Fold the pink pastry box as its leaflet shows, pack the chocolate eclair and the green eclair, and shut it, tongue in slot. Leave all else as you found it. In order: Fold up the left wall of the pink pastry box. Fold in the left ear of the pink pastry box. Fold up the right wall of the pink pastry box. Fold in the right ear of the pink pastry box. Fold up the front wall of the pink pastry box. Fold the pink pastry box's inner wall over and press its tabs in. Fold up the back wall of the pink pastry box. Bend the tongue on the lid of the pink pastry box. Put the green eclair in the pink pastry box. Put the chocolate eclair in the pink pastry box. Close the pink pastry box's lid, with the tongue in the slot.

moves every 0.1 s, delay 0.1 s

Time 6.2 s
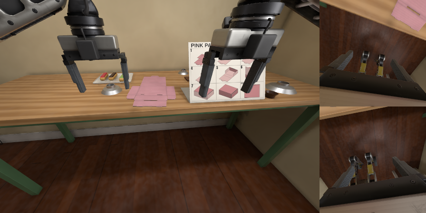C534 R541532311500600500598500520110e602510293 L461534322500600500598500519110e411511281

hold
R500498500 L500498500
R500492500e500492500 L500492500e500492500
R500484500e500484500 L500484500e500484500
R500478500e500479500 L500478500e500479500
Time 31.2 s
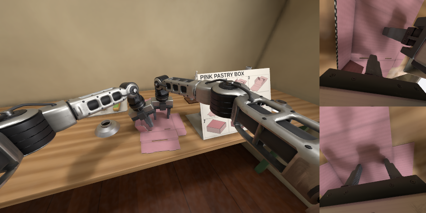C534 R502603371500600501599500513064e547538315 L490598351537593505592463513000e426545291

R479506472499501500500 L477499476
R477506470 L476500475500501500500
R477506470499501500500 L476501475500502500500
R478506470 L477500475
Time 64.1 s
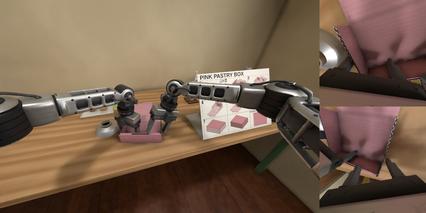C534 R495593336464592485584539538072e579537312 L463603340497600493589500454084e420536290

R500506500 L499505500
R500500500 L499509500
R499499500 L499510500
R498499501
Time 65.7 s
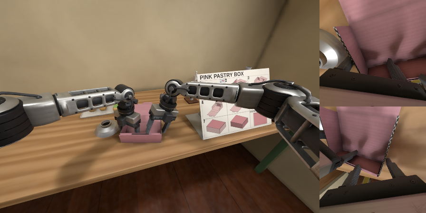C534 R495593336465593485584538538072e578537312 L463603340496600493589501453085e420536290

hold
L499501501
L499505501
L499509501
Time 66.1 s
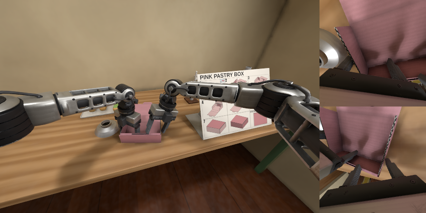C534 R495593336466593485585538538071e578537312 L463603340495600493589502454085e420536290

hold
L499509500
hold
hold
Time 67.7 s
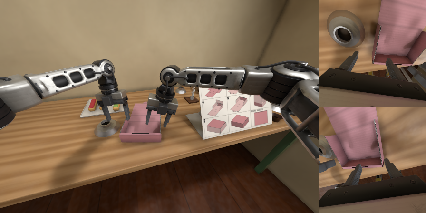C534 R495582336476597498597524498066e576526312 L453581342512598482599487496080e416528287

R495501499498517498500 L489497497494483498500
R495502499499517498494 L489497497494483498500
R495502499499516499500 L490497497494483497500e492500497
R495501499499516499500 L490498497494483497500e492499497
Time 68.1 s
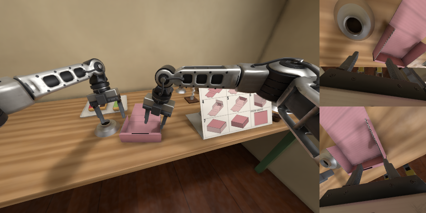C534 R493583336479598501594521473060e573524312 L449580341522595477596484524080e413529286

R495501498499517498500 L491497498493484498500
R495502497498517498494 L492495499493484498500
R495502498498517498500 L493494500494483497500
R495502498499516498500e491493501 L494494501494483497500
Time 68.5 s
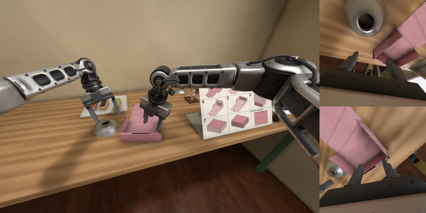C534 R491583335482598504584517449054e570523313 L445578340532591474586484549080e410529285

R495501498499516498500 L496494502494483498500
R496501497499517499494 L498493503494483498500
R496502497499517499500 L499492504494483497500
R495502497498516498500 L500490505493484497500
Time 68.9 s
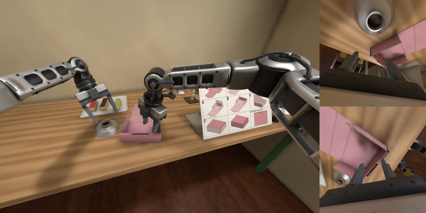C534 R489584334486599506571515431048e566521313 L443576341540588476571486569080e408530283

R495502498498516498500 L501490506493484498500
R496502498499517498493 L502490507494483498500
R496502497499517498500 L503489507494483497500
R495501497499516498500 L503488507494483497500
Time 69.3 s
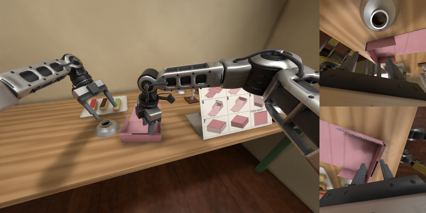C534 R487585333491599507549511413041e562520314 L444571344551583479548493588080e409529284

R495501497499516498500 L503488508494483498500
R496501497499517499494 L502488508494483498500
R495502497498517499500 L503488508494483497500
R495502497498516498500 L503489508494483497500
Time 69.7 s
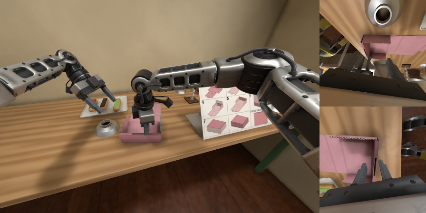C534 R485586331495600507525508404035e558519314 L445565347559580486523500597080e408528284

R495502497499516498500 L503489508494484498500
R496501497499516498500 L503490507494485498500
R498501498499509499500 L502494504496490498500
R499500499500503500500 L500498501
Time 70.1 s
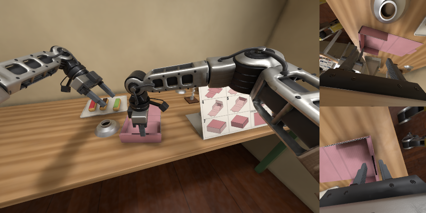C534 R483586330500600505502505400035e553519314 L446561351564576493500509600080e407527283

R500500500
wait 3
L500500500
R500500499 L500499500
hold
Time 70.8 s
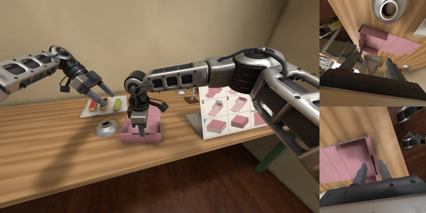C534 R483586330500600506501506400035e553518314 L446560351565576494499509600080e407527282

hold
hold
R500512501e497503501
R499524501e496509502
R499527501e496512502
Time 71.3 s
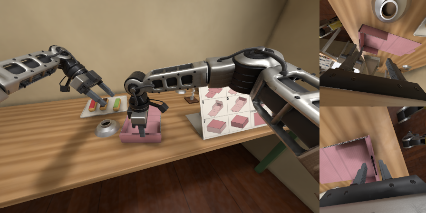C534 R483588330500600506501506400035e552519314 L446560351565576494499509600080e407527283

R500522501
R500512501
hold
R500500500
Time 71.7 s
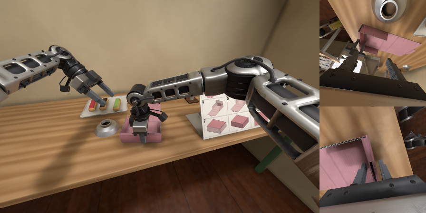C534 R482597330500600505501505400035e551523314 L446560351565576494499509600080e407527282

R500500500500500500485
hold
hold
hold
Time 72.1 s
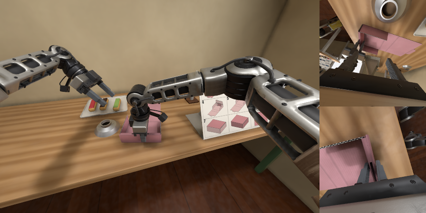C534 R482598330500600505501505400020e551523314 L446560351565576494499509600080e407527282

R500500500500500500480
hold
hold
hold
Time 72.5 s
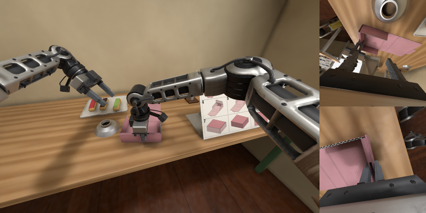C534 R482598330500600505501505400011e551523314 L446560351565576494499509600080e407527282

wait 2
R500497498508500500500 L501500499
R500493496515500500500
R500492494518500500500 L501500500
R500493493518500500500 L501500501
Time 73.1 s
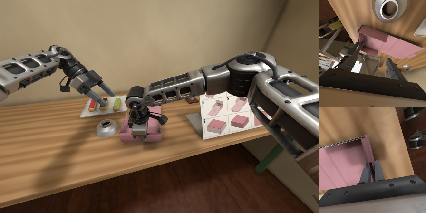C534 R482596329500599517501517401011e551520314 L447560350565576494499509600080e407527282

R500495492517500500500 L502500500
R500497492517500500500 L502500500
R500499492518500499500 L502500500
R500501492518500499500
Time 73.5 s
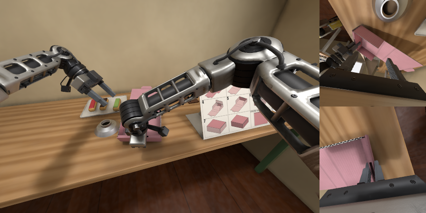C534 R483594326499590543501543410011e548513312 L447560351565576494499509600080e407527283

R500501492518500500500 L501500500
R500502493517500500500 L502500500
R500502493517500500500
R500502492518500500500e468505492 L501500500
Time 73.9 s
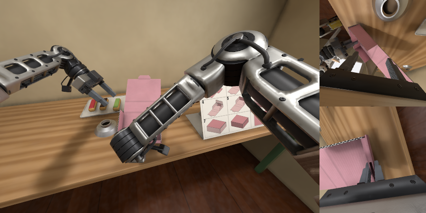C534 R483594323500575566501566425011e538512310 L448560351565576494499509600080e407527283

R500502492518500500500e467507491 L502500500501501500500
R500502493516500500500e470510491 L504500500
R500501496510500500500e482506494 L514500500500500500500
L524500500
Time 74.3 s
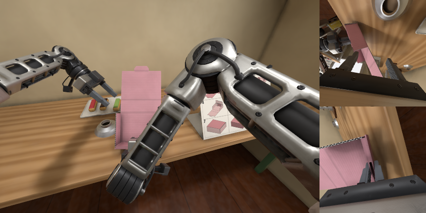C534 R483596319499556583501583444011e525516306 L449560351565576494500508600080e407527283

L529499500
R500500501499501500500 L527500501500500500495
R500500502492500500500 L516503503501500500500
R500500503484500500500 L506506506502500500495
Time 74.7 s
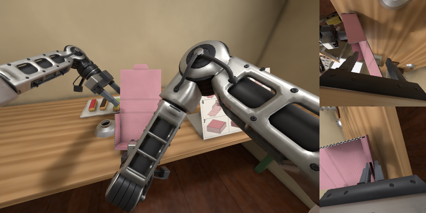C534 R483596319500553585500585447011e523516306 L460560351564576494499509600075e410527284

R500499503481500500500 L500506508502500500500
R500499503481500500500 L500507508502500500493
R500500503482500500500 L500509507503500500500
R500501504483500500500 L500511507504500500493
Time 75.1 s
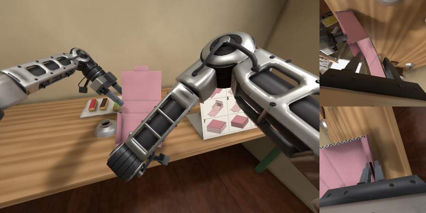C534 R483595320500573568501568427011e535512309 L462563354564576496499506600064e412528286

R500502504483500500500 L500511506504500500500
R500502504483500500500 L500512506504500500493
R500502503483500500500 L500512507504500500500
R500501503483501500500 L500511507504500500495
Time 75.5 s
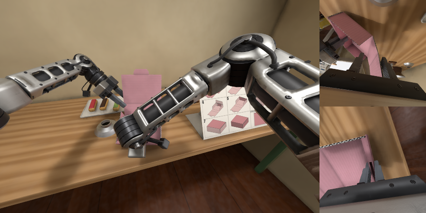C534 R482596322499588547501547412011e545513312 L462568357565576500499500600050e412531286

R500502503483501500500 L500512503506500500500
R500503503484500500500e506506502 L500513499508500500495e482503490
R501503503485500500500 L499512497509500500500
R501502503485500500500 L500511496510500500492
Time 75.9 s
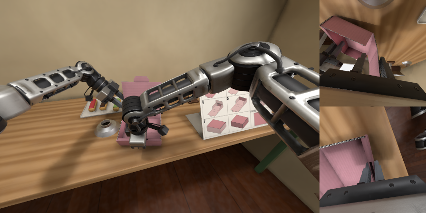C534 R482596323499597524501524403011e550516313 L462574358565576507499491600041e409533284

R501502503487500499500 L500512495511500500500
R500502503490500499500 L500511493513500500492
R500502502491501499500 L499509491514500500500
R500501502491501500500 L500508490513500500500
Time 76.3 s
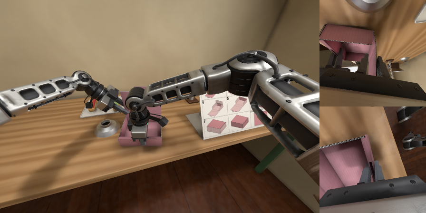C534 R483597325500600505501505400011e551521314 L462579356564574520499474597025e400536278

L500505489509500500500
L500501489505500500487
R500500500 L500498495503500500500
L501498500500501500487
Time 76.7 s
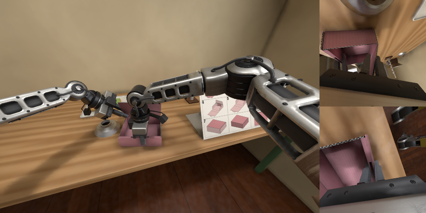C534 R483598325499600497501497400011e551523314 L462581352564570531499460592014e392538271

L501498503
L502499503499501500500
L501499504501501500500
L501500505503501500500
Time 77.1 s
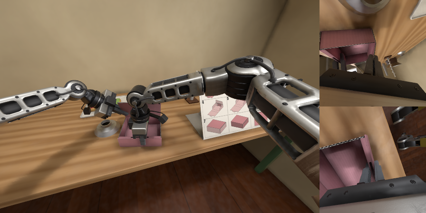C534 R482598325499600497501497400011e551523314 L462580353564570533499458591002e393538272

R500500500499500499500 L500501506504500500500
L499501507505499500500
L499501505
hold
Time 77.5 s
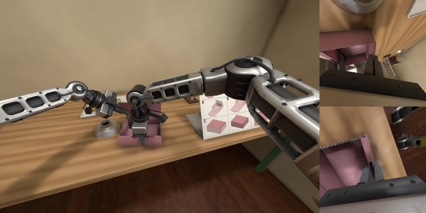C534 R482598326500600497500497400011e551523314 L462580355565568535499454589002e393539272

hold
hold
hold
R500498502501500500518
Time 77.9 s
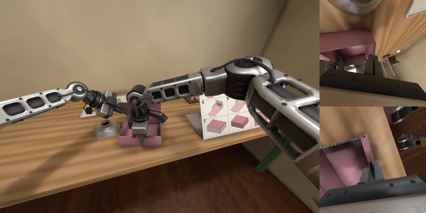C534 R482598325500600497501497400011e551523314 L462581356565568536499454589002e393539272

R500493504504500500500
R500481499506500500500
R499470491508499500494
R497460492512499501500
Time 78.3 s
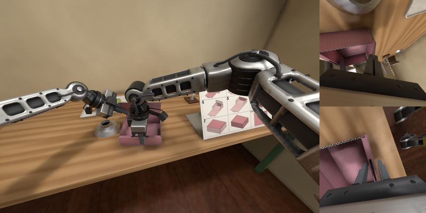C534 R482592325499600504501504400029e552520314 L462580356564567536499453588002e393539272

R495456496514499503484
R493458501515499505500
R492461506515499506493
R491460510516498506500
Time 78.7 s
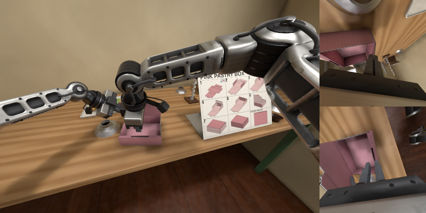C534 R480573324493596526502526403003e554507310 L462580356564567536499453588002e393539272

R491460513515498505495
R493464522511499504500
R495468533507500503500
R498475537
